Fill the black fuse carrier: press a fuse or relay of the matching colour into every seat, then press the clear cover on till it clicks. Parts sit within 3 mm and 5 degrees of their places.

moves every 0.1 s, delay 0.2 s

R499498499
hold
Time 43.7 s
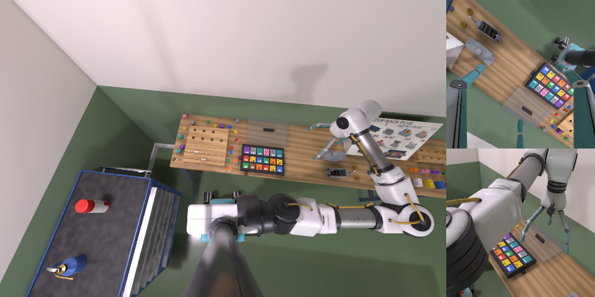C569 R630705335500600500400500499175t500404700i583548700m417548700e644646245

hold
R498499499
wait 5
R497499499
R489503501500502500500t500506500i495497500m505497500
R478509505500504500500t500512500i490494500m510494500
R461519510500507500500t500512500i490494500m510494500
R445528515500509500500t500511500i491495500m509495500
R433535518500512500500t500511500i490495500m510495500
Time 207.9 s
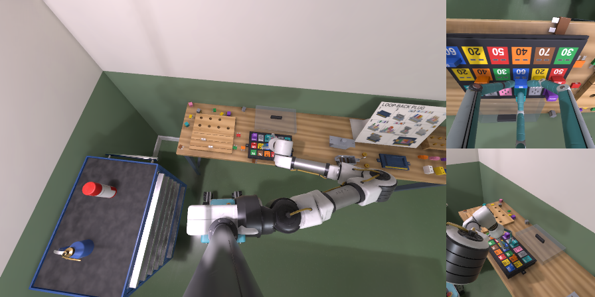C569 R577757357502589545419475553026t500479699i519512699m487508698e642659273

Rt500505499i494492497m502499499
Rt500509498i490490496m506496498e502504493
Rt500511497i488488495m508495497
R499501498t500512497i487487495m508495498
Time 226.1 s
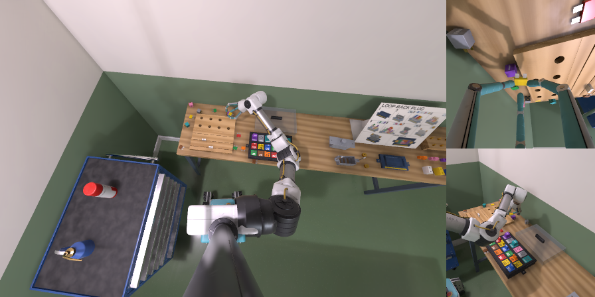C569 R513757415442579521432467434028t500478699i519511699m485508698e586709317

R549504436504487514500
R547504438505488514500
R543504443504489513500
R533507456504491510500
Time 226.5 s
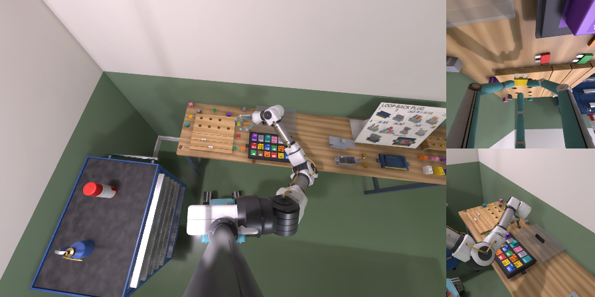C569 R528758394428568515448462424028t500478699i519511699m485508698e606713297

R522510470502494507500
R515511484
R513509492500498501500
R511502497500499497500
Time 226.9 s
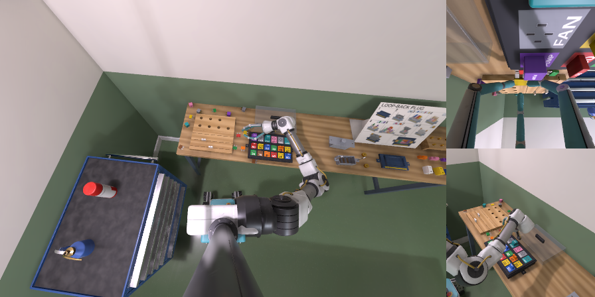C569 R539761379420559510460460418028t500478699i519511699m485508698e616713282

R507498498499500492500
R503493498498500485500
R500489498497500478500
R499487499497499470500
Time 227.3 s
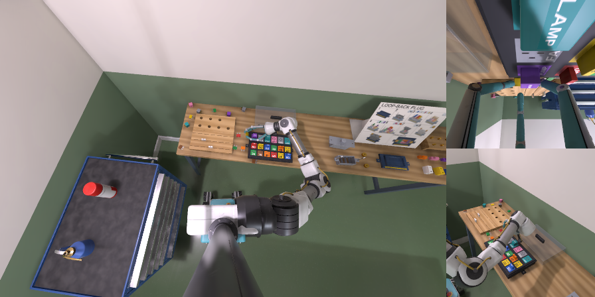C569 R542762379422562510459461418028t500478699i519511699m485508698e617712281

R499487499496500465500i495496498
R501489499496500462500
R502491499496500462500e486483541
R502494500497500471500e488485533
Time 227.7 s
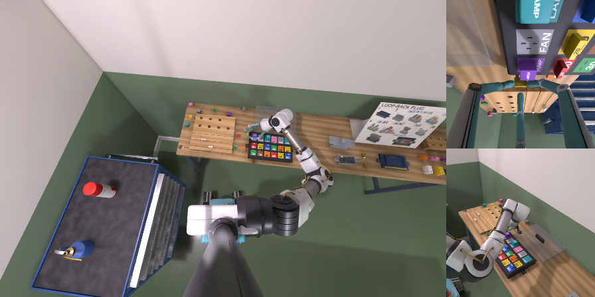C569 R544760378446584506448473419028t500478699i518512699m485508698e618707287

R501495500i497494499
R499490499
R497481498500502498500
R507472490501511498500
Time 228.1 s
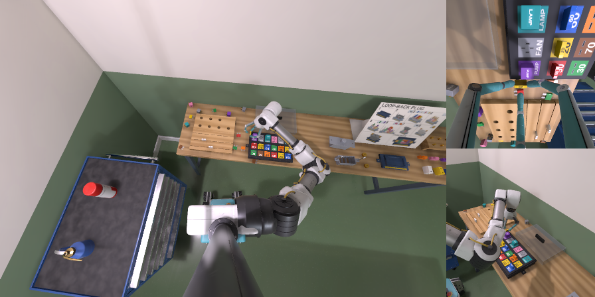C569 R547759378474597503442487420028t500478699i518512699m485508698e615702299

R522469479502523497500
R542474465503538496500
R555481454505550497500
R563488448506557498500
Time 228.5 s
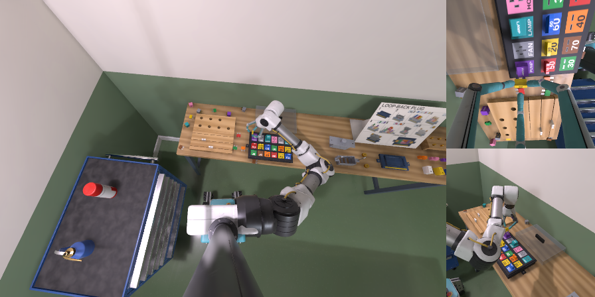C569 R551751374477597508430489429028t500478699i519512699m485508698e618699297

R564490447508559501500
R557491453509553503500
R548492460509545504500
R541493465509539505500
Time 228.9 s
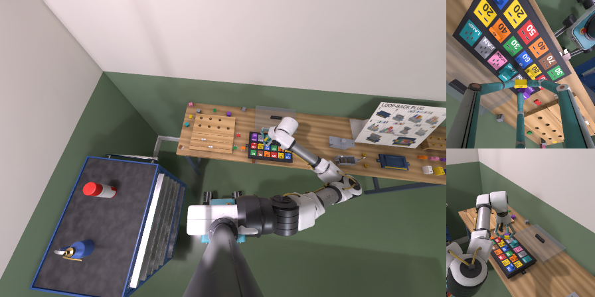C569 R574747359491595528401494490028t500478699i519511699m485508698e638684267

R535495471508533505500
R530496474508528505500e502374488
R525497478507524505500e487374507
R522498479506521506500e480391513
